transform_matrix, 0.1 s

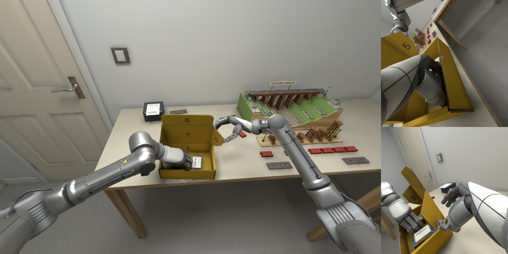R 638 -137 986, -24 77 -58, 86 45 24, 47, tips 14 21 134, 25 84 135, 6 84 135, -11 84 131. L 554 46 869, 21 -1 -98, -10 99 -3, 69, tips 12 -8 134, 24 -92 136, 7 -94 135, -11 -95 131. Base. Camera 137 -3 1480, 75 -2 -66, -2 -100 0
right matrix: -0.444 0.862 -0.244 0.638 0.445 0.448 0.775 -0.137 0.777 0.235 -0.583 0.986; gripper: 0.047; thumb: 0.014 0.021 0.134; index: 0.025 0.084 0.135; middle: 0.006 0.084 0.135; ring: -0.011 0.084 0.131
left matrix: -0.972 -0.103 0.213 0.554 -0.107 0.994 -0.011 0.046 -0.211 -0.034 -0.977 0.869; gripper: 0.069; thumb: 0.012 -0.008 0.134; index: 0.024 -0.092 0.136; middle: 0.007 -0.094 0.135; ring: -0.011 -0.095 0.131
base: 0.000 0.000 0.000

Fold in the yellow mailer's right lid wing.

right matrix: -0.432 0.840 -0.328 0.625 0.427 0.511 0.746 -0.108 0.794 0.182 -0.580 0.986; gripper: 0.055; thumb: 0.012 0.013 0.134; index: 0.024 0.084 0.135; middle: 0.006 0.086 0.135; ring: -0.011 0.085 0.131
left matrix: -0.972 -0.108 0.207 0.554 -0.110 0.994 0.003 0.048 -0.206 -0.020 -0.978 0.860; gripper: 0.053; thumb: 0.012 -0.014 0.134; index: 0.024 -0.090 0.136; middle: 0.007 -0.092 0.135
